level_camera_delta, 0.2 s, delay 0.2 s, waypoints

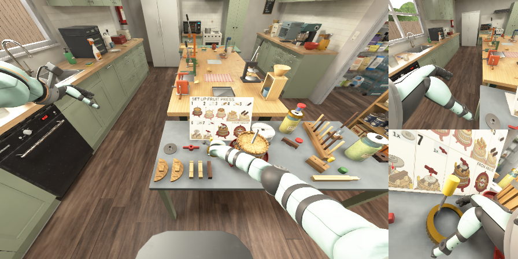R 133 677 521, -24 95 22, 69 0 73, 81, tips 13 -18 98, 17 98 98, 4 100 98. L -354 239 399, 49 77 41, 64 -1 -76, 81, tips 13 10 103, 18 -89 104, 3 -89 105. Base. Head 0 42. Camera 698, 0 69 72, 100 0 0

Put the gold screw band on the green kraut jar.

R500509500500500500500t500505502i500495503m500497502 L500500500500500500500 B500501500 E499500
